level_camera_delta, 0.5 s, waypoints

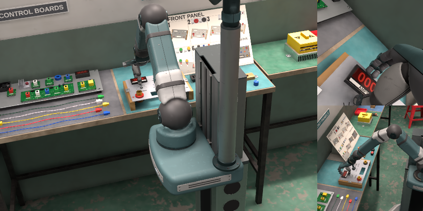R -163 1052 1790, 1 100 -1, -25 1 97, 48, tips 15 15 124, 21 79 125, 4 79 126. Base. Camera 1117, -4 56 83, 100 6 0

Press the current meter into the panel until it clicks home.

R501488499500501500490t500505500i500495500m500494500 B500500500
